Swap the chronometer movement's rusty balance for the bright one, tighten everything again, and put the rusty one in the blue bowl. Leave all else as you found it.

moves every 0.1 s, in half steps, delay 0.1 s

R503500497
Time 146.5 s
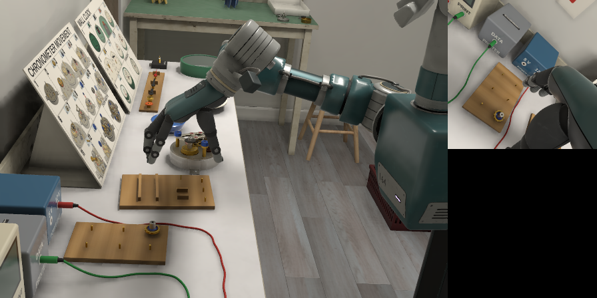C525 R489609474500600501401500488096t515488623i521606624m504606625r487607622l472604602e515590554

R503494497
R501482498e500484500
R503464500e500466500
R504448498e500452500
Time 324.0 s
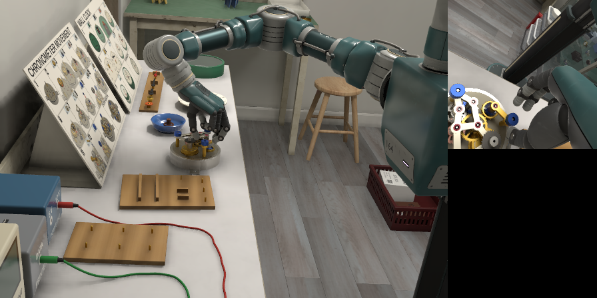C525 R499635555500600500600500491028t515525625i524567626m506569625r490540566l479539560e538578599

Rt500501500i500501500m500499500r501500500l500501500
Rt500497501i500502501l500500501
hold
R501502498500500497500t500499500
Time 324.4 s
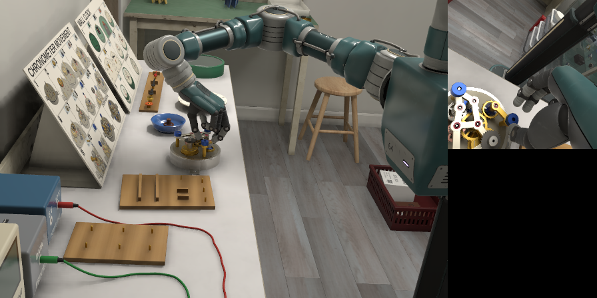C525 R499635555500600500600500492024t515528624i524567625m506567625r490540566l479539560e538578599

R500504500499500492500t500506499i500497499m500498499r499500499l500500499
R500508500499500489500t500501500i500499500m501500500r499500500l500500499
R498508499501500490500t500504500i500497500m500498500r500500499e489498488
R500510497501500493500t500498501i500500501m500500501r500500501e489492488
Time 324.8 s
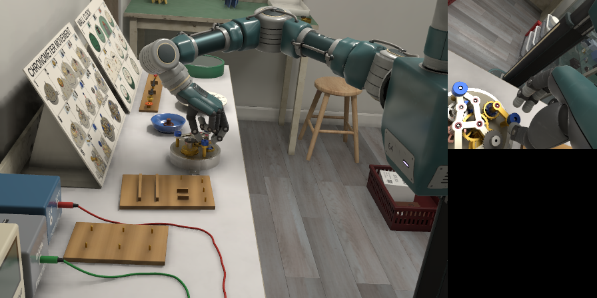C525 R499636555506600499600494492021t515530624i524566625m506566625r490540566l478539559e536579597

R501510498t500502500i500499500r500500501e495490493
R504510498t500498500i500501499m500500501l500500501
Ri500500499m500499500
Ri500501500
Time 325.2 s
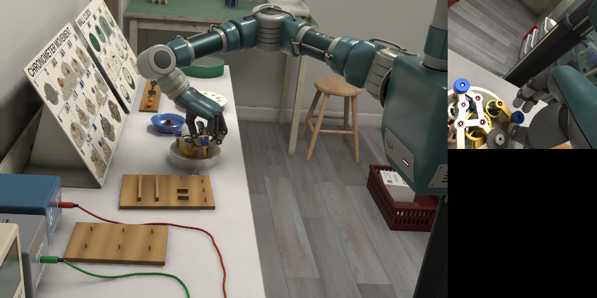C525 R499638555508600500599492492021t515529624i524565625m506566626r490540566l478539560e535577596

Rt500502500i500499500m500497499
R501500498t500504500i500497500m500495500l501500500
Rt500504500i500496500m500495500
Rt500499500m500495500
Ri500496500m500495500
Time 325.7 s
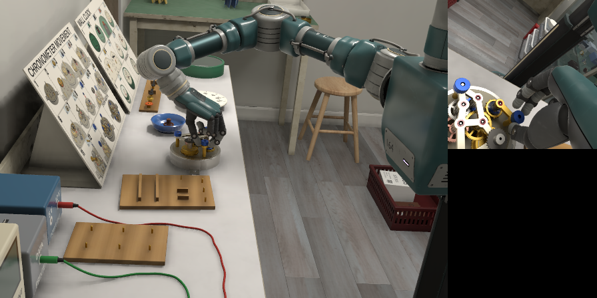C525 R499638555508600500599492492016t515530624i524562625m506561625r490540566l479539560e535577596

Ri500496500m500495500
Ri500496500m500497500
Ri500496500m500501499
Ri500496500
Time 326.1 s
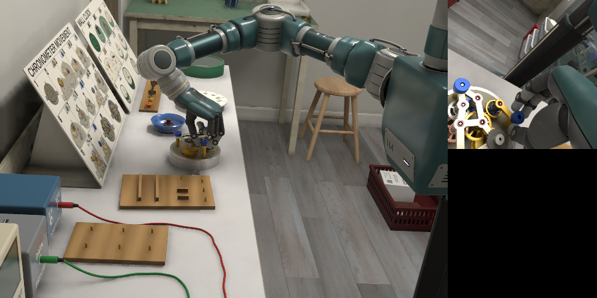C525 R499638555508600500599492492014t515529624i524558625m506557626r490540566l479539560e535577596

Rt500505499i499499499m500496499r500500499l500500499
Rt501508499i499498499m500494499r500500497l500500498
Rl501500497
R501498498500504500500t501507498i499497499m500495498r500500497
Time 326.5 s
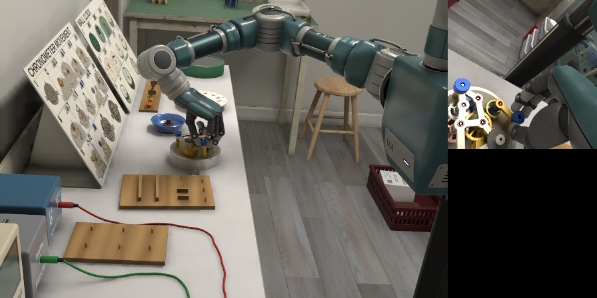C525 R499638555508600500599492492012t515530624i524557625m506557626r490540565l479539559e535577596

R503498500500524500500t500508497i499496498r500500497l501501497
R503500500500552500500t500509497i499495498m499494497r500500497
R503500500500582503500r500500497l500500498e544506544
R503498500500604503500i499496499r500500497l500500498
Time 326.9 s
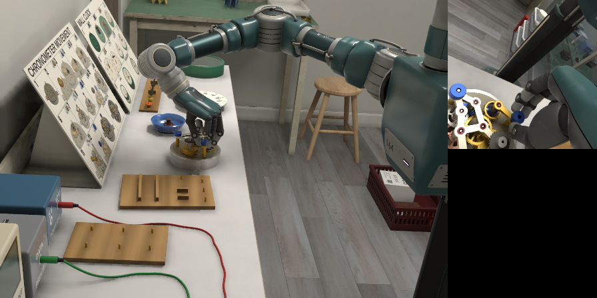C525 R499638555508600499597492476011t514531624i523557625m506556626r490540561l479540555e537578598

R503498500500616503500t502509498l500500498
R503498500499618502500t502510497i499495498m500493497r500501497l500501498e590508564
R504498498499618502500t503512497
R504498498499618502500i499494498m500492496l500501499
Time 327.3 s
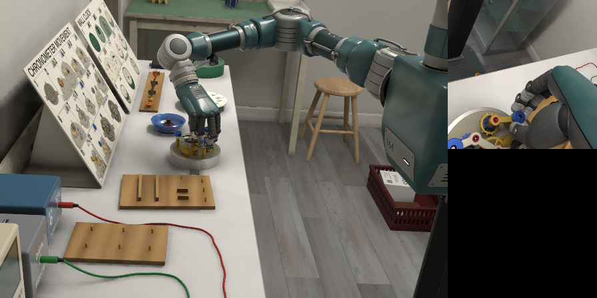C525 R498638555504600494553493416010t514532624i523557625m506556625r490540558l479540553e552580610

R506498500500616503500r500501499l500501499
R504498498500614503500
R505500497500602503500r499501499l500501499
R505498497499590502500
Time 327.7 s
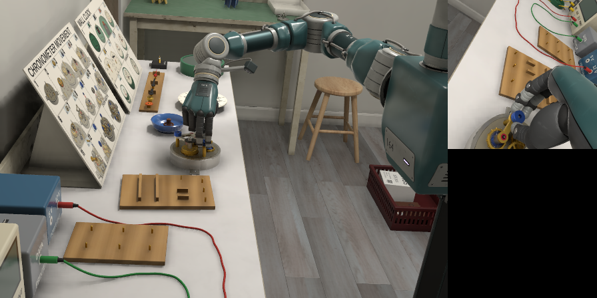C525 R498638555498600494475494403009t511532624i524557625m506556625r490541557l478541551e573584620

R505498497500584500500t510511497r500502499
R507500495500582500500
R508500494502580501500t514508498i498492497
R511500491502578501500
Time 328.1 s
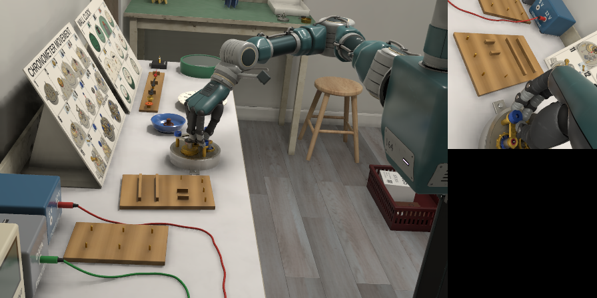C525 R498638556495600496425493435003t507537622i524558625m506552623r490543556l478542551e583586622

R511500491500582500500t514506499i498490496m500496499
R509502489499584502500t507508498i499491497
R506500490500590503500e435484483
R505500488502600501500
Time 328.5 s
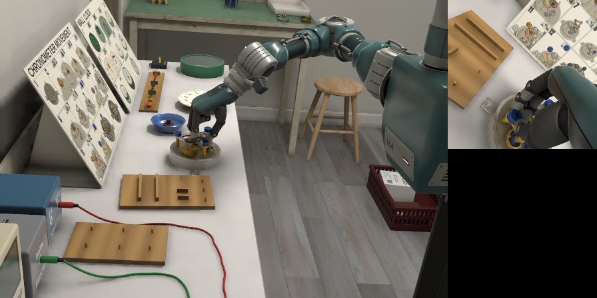C525 R498638557493600499401493486002t510537622i524559626m506550623r490543556l478542551e581586622

R503500487502608501500e370466451
R500500487502614501500e359462436
R499498489502616501500e365468423
R498500487503618500500e378474415
